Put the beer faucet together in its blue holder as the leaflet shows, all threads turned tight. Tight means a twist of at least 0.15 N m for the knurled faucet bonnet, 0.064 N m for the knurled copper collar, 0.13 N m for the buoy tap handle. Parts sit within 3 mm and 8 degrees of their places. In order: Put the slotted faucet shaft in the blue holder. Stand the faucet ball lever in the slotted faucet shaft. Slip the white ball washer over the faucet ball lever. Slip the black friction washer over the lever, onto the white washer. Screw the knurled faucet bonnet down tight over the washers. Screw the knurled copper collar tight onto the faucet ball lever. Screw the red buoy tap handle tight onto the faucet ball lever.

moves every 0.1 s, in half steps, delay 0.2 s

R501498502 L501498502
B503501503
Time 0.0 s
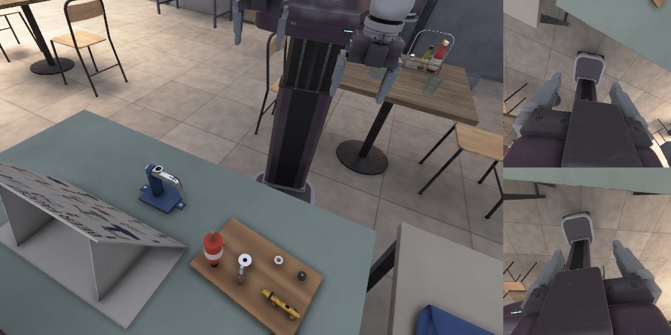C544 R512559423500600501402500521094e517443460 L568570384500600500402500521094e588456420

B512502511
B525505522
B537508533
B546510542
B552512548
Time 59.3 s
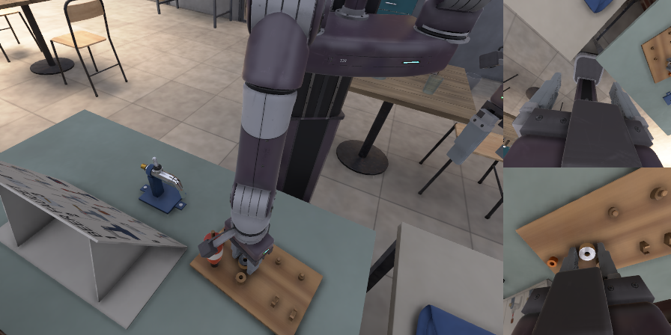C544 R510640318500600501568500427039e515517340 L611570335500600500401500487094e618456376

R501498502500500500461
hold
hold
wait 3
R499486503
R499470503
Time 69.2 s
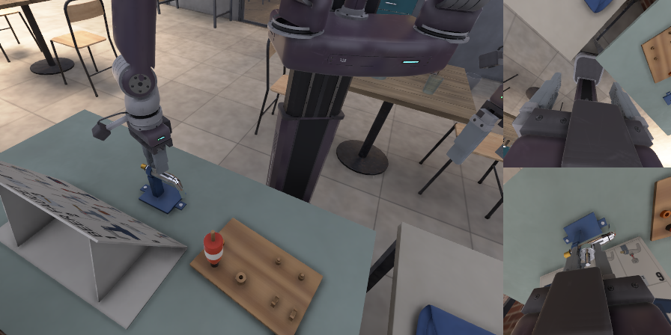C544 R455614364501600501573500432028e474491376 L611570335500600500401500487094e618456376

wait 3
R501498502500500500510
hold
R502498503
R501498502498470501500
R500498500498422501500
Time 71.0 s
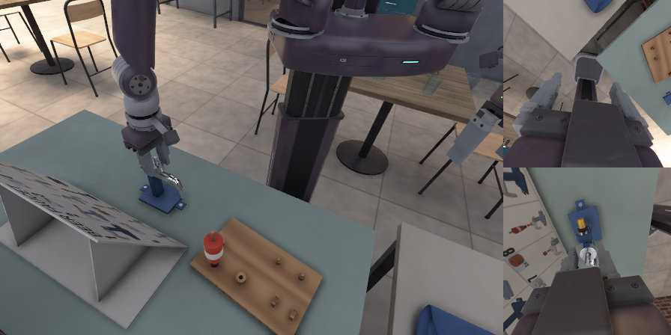C544 R454614364500600501531499595038e474491376 L611570335500600500401500487094e618456376

R501498502500382500500
R501498502500382500500
R502498503500382500500
R502496503500382500500
R501496502500382500500
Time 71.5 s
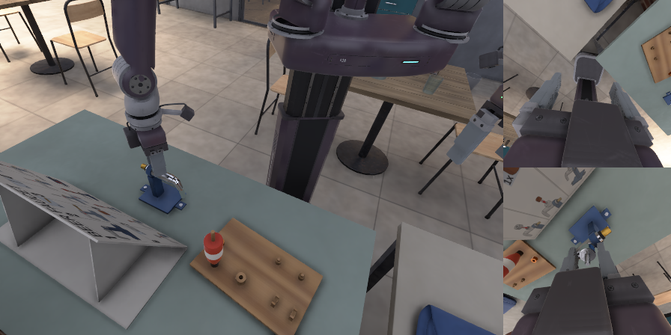C544 R454614364500600500430500572038e474491376 L611570335500600500401500487094e618456376

R501498502500382500500
R502498503500382500500
R502498503500382500500
R501498502501382502500
R501498502501382502500
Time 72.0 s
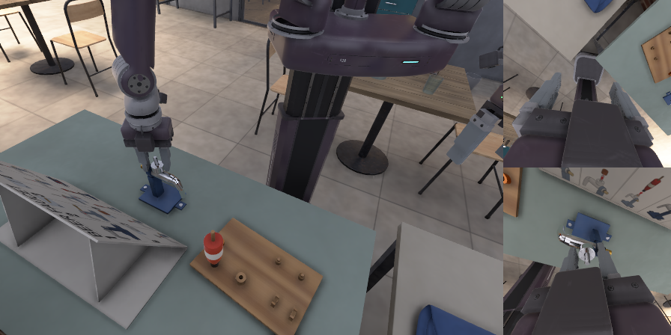C544 R454614364501600500404501471038e474491377 L611570335500600500401500487094e618456376

R503498501500382500500
R504498502500382500500
R501498502500412500500
R501498502500460500500
hold
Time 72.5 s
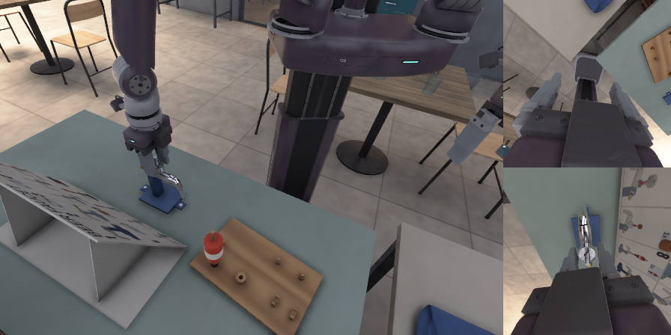C544 R454614364500600501473501404038e474491376 L611570335500600500401500487094e618456376

hold
R502496503500500500462
hold
R501498502
hold
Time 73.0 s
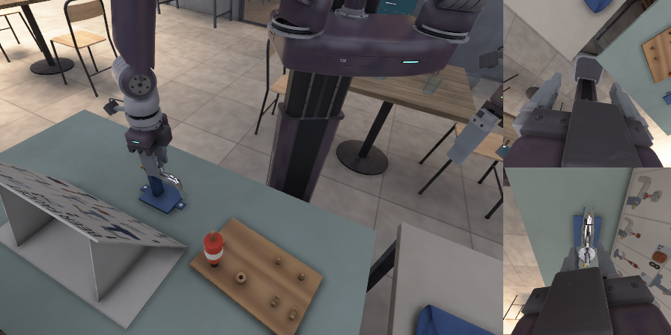C544 R454614364501600501478501402028e474491376 L611570335500600500401500487094e618456376

R500498500498512501500
R500498500498554501500
R500498500498596501500
R500498500498616501500
R500498500500618500500
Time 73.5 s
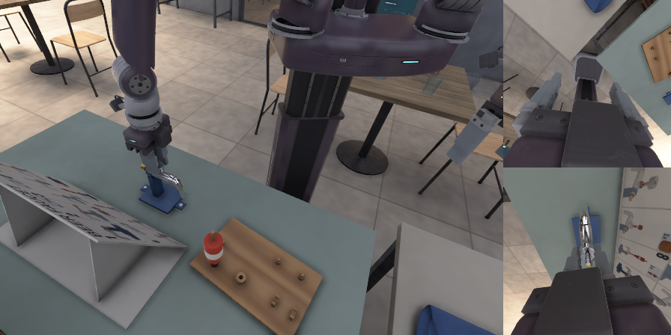C544 R454614364501600501444501417028e474491376 L611570335500600500401500487094e618456376

R500498500500620500500
R500498500499620503500
R500498500501620502500
R500498500500618500500
R500498500498620501500
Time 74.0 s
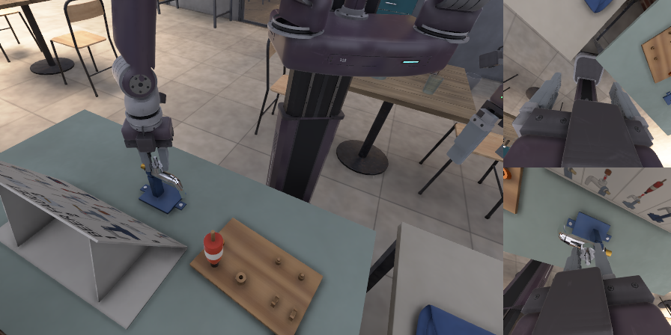C544 R454614364501600501401501511028e474491376 L611570335500600500401500487094e618456376

R500498500498620501500
R500498500498620501500
R500498500498620501500
R500498500499620503500
R500498500501618502500
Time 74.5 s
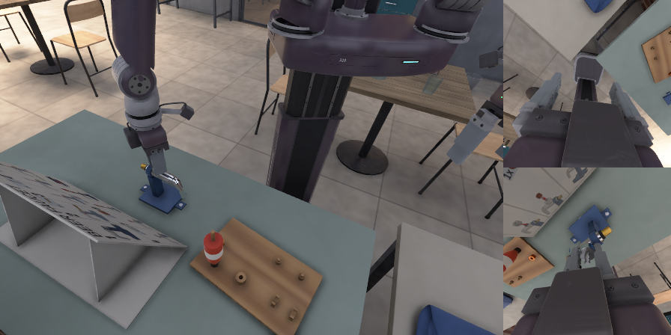C544 R454614364501600501464500593028e474491376 L611570335500600500401500487094e618456376

R500498500500618500500
R500498500498620501500
R500498500498620501500
R500498500500620500500
R500498500500620500500
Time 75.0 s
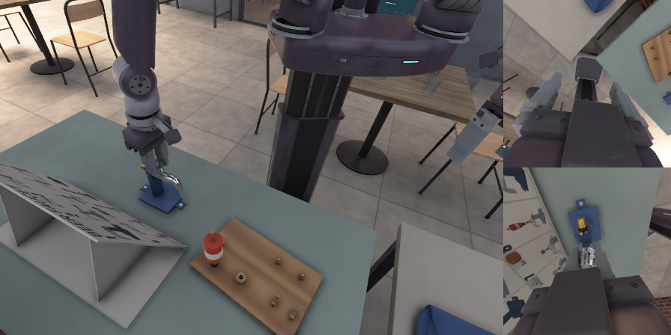C544 R454614364501600501566499575028e474491376 L611570335500600500401500487094e618456376

R500498500499620503500
R500498500501620502500
R500498500500618500500
R500498500498618501500
R500498500498608501500
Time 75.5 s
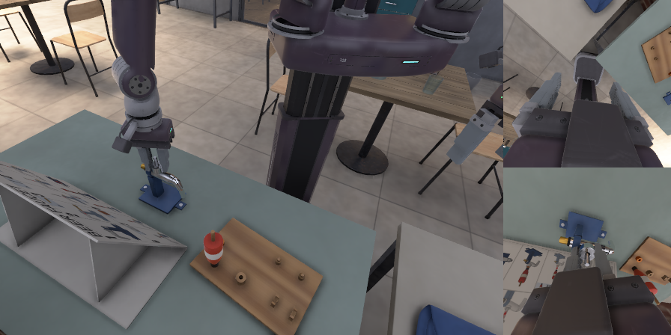C544 R454614364501600501597499476028e474492376 L611570335500600500401500487094e618456376

R500498500498566501500
hold
R500498500501504502500
hold
hold
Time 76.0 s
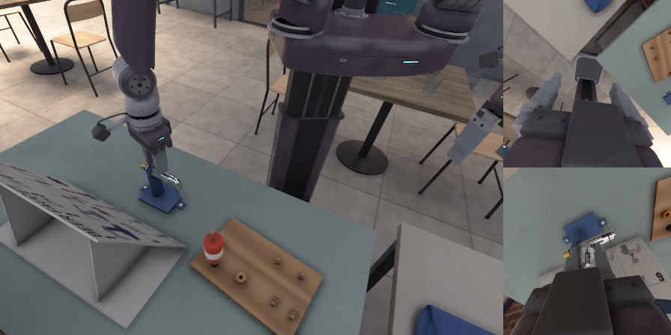C544 R454614364501600501573500432028e474492376 L611570335500600500401500487094e618456376

R500498500498500501500
hold
hold
R500498500498500501510
hold
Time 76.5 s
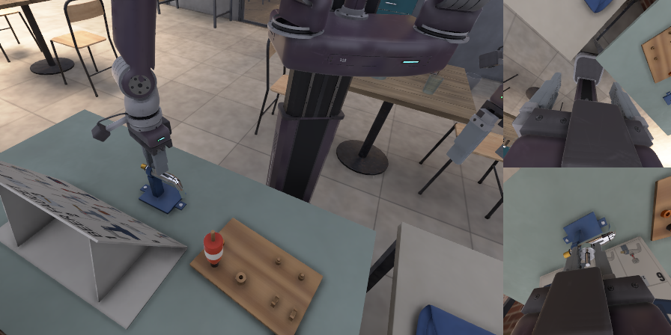C544 R454614364501600501573500432028e474492376 L611570335500600500401500487094e618456376

hold
hold
R502498503500488500500
R502498503500446500500
R502498503500404500500
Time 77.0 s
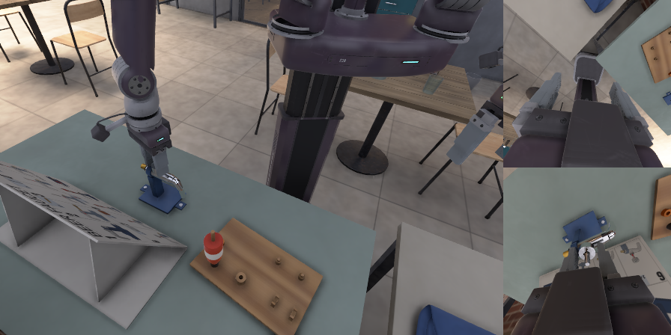C544 R454614364501600501575500434038e474491376 L611570335500600500401500487094e618456376

R502498503500386500500
R501498502500384500500
R501496502500382500500
R501496502500382500500
R502498503500382500500
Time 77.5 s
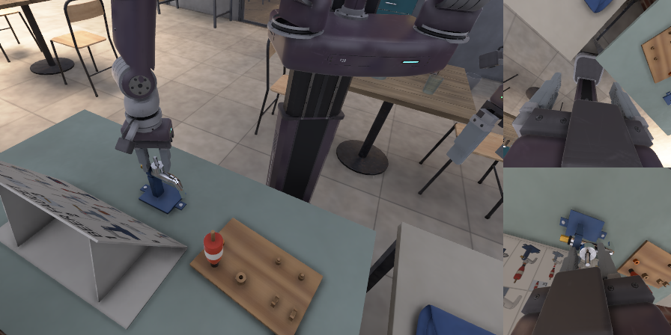C544 R454614364500600501596499526038e474491376 L611570335500600500401500487094e618456376

R502498503500382500500
R502498503500382500500
R501498502500380500500
R501498502500382500500
R501498502500382500500
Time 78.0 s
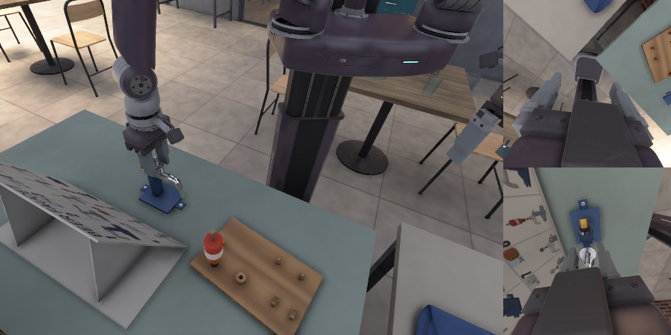C544 R454614364500600501521499598038e474491376 L611570335500600500401500487094e618456376

R502498503500382500500
R502498503502380499500
R501498502502382499500
R501498502500382500500
R501498502500382500500
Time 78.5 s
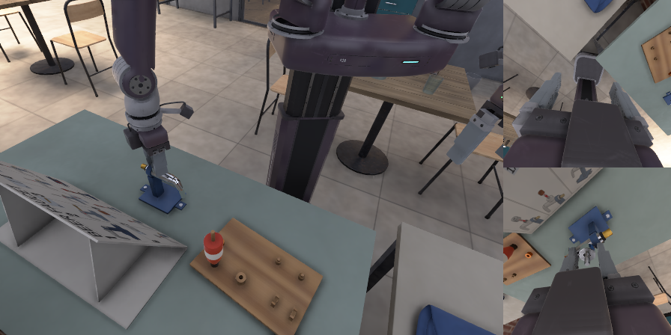C544 R454614364501600501423500564038e474491376 L611570335500600500401500487094e618456376

R501496502500382500500
R503496501500382500500
R502498503500382500500
R502498503500382500500
R501498502500382500500
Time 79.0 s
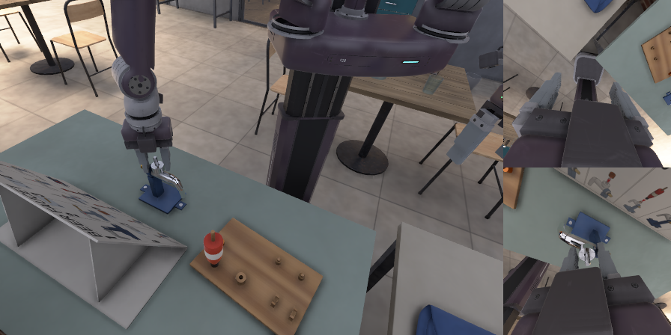C544 R454614364501600501408501461038e474491376 L611570335500600500401500487094e618456376

R501498502500382500500
R502498503500392500500
R502498503500434500500
hold
hold
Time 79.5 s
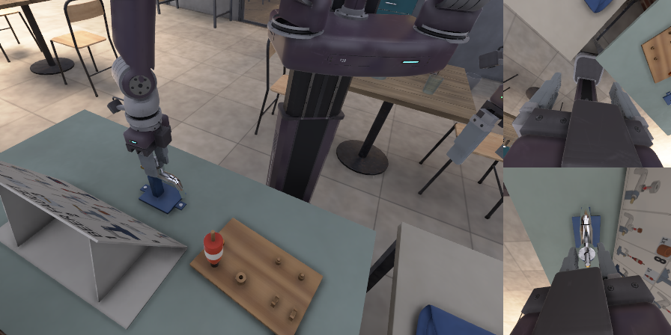C544 R454614364500600501476501403038e474491376 L611570335500600500401500487094e618456376

R501498502498500501462
hold
hold
hold
R501498502500502500500
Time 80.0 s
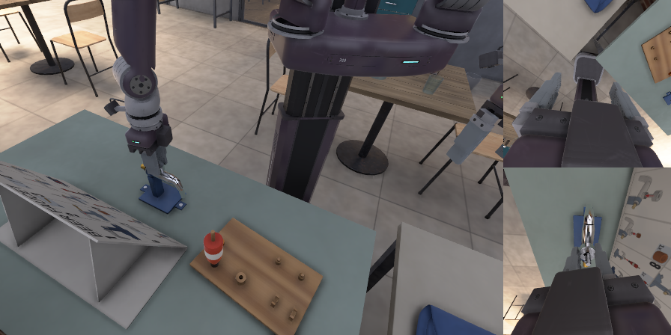C544 R454614364500600501478501403029e474491376 L612570335500600500401500487094e618456376

R501498502500532500500
R501498502500578500500
R501498502500608500500
R500498500500616500500
R500498500500618500500
R500498500500618500500
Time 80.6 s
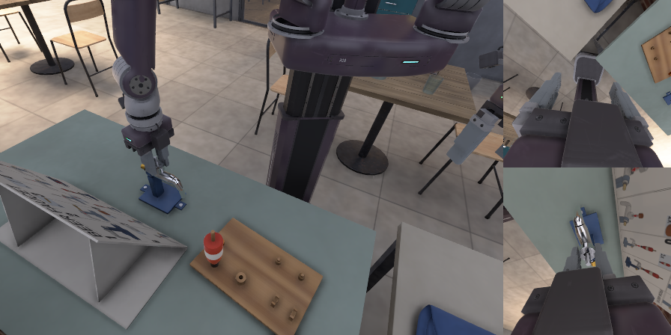C544 R454614364500600501427501431029e474491376 L611570335500600500401500487094e618456376

R500498500498618501500
R500498500498618501500
R500498500498618501500
R500498500500620500500
R500498500500618500500
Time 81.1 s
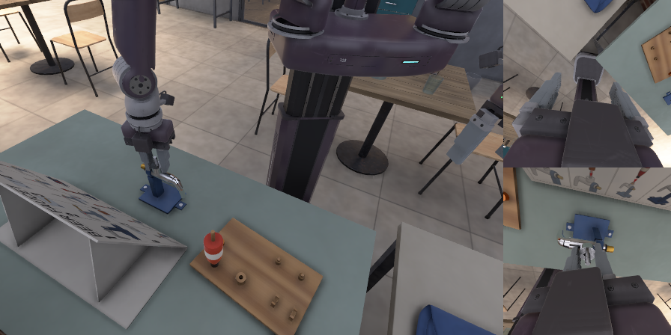C544 R454614364501600501405501532029e474492376 L611570335500600500401500487094e618456376

R500498500498618501500
R500498500499620503500
R498498501501620502500
R498498501500618500500
R498498501498618501500
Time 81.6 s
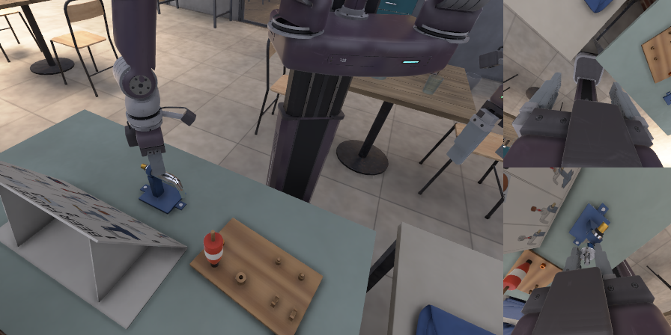C544 R455615364501600501486499599029e474492376 L612570335500600500401500487094e618456376

R498498501499618503500
R498498501499618503500
R498498501498618501500
R498498501498618501500
R498498501498618501500
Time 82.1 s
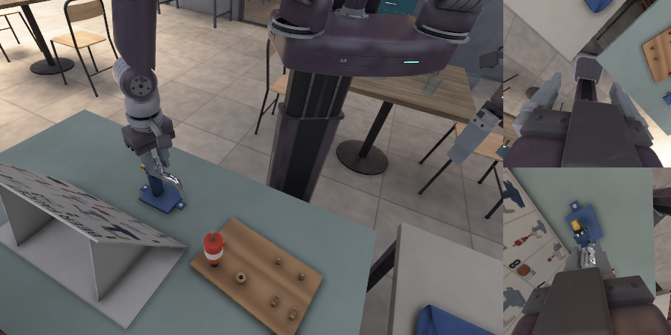C544 R454615364501600501581499559029e474492376 L612570335500600500401500487094e618456376

R499498503501618502500
R499498503501618502500
R501498502499618503500
R501498502498588501500
R501498502498542501500
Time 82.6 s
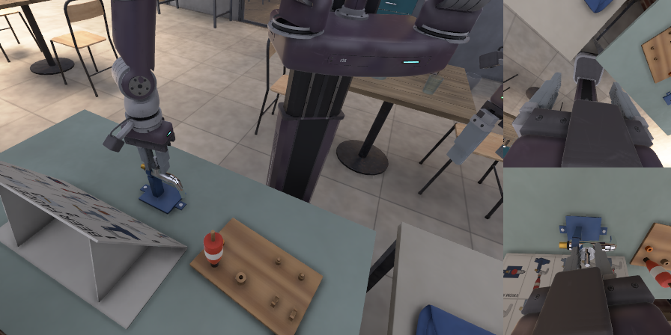C544 R454615364501600501590499456029e474492376 L611570335500600500401500487094e618456376

hold
hold
R501498502500500500510
R501498502500500500509
hold
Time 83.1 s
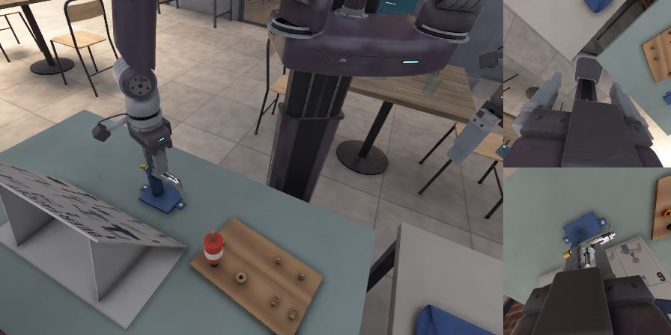C544 R454615364501600500573500431030e474492376 L611570335500600500401500487094e618456376

R502498503500470500500
R502496503500422500500
R501496502500392500500
R501498502500382500500
R501498502500380500500
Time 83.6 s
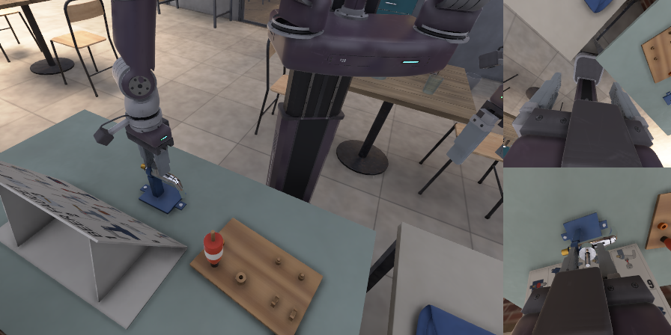C544 R454615364501600501592500462038e474492376 L611570335500600500401500487094e618456376

R501498502500382500500
R502498503500382500500
R502498503500382500500
R501498502500382500500
R501498502500382500500
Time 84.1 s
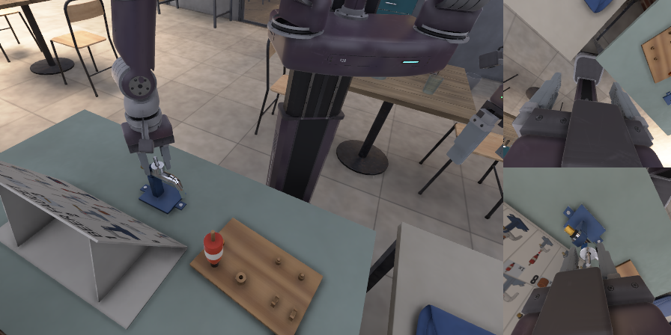C544 R454615364500600501576499565038e474492376 L611570335500600500401500487094e618456376

R502498503499382498500
R502498503499382498500
R502498503500382500500
R501498502500382500500
R503498501500382500500
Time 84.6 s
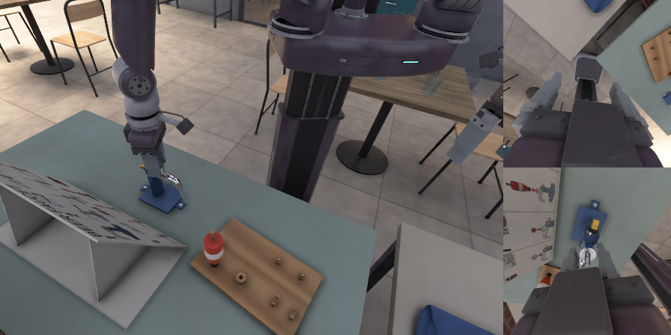C544 R454615364501600500478500598038e474492376 L611570335500600500401500487094e618456376

R503498501500382500500
R502498503500382500500
R502496503500382500500
R501496502500382500500
R501498502500382500500
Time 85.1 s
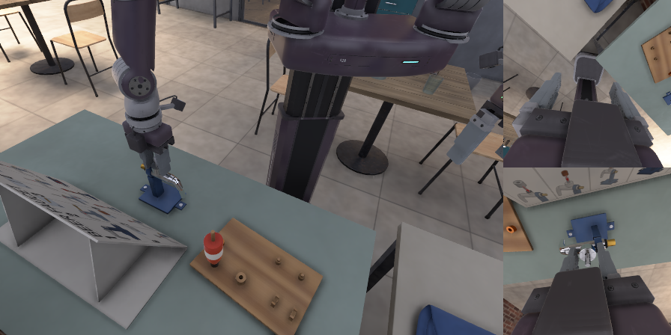C544 R454615364501600501403501526038e474492376 L611570335500600500401500487094e618456376

R501498502498382501500
R502498503498382501500
R502498503500382500500
R501498502500382500500
R501498502500412500500
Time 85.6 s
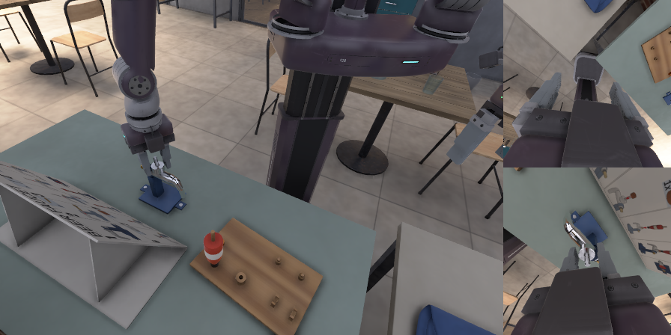C544 R454615364501600500433501426038e474492376 L611570335500600500401500487094e618456376

R501498502500458500500
hold
hold
R502498503498500501462
hold
